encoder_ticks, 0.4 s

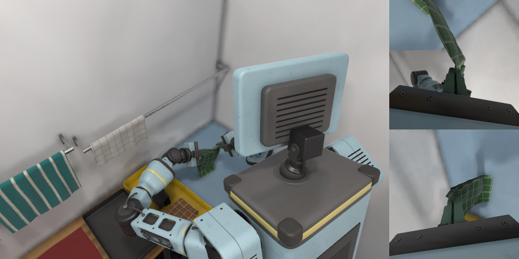R joints 42 7 -31 127 1 -97 -68, 499 -89 202, 72 16 -67, -66 -15 -74, 2. L joints 85 36 -81 95 126 -35 70, 492 -14 202, 1 -93 -37, 68 -26 68, 2. Torso joints 464. Base. Camera -122 456 1099, 60 -39 -70, -52 -85 2
2521,2127,1695,3489,2059,940,1273,2,3010,2460,1131,3134,3484,1648,2840,2,464,0,0,2048

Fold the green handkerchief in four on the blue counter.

2533,2120,1695,3428,2068,964,1271,4,2993,2437,1142,3074,3491,1619,2807,4,464,0,0,2048
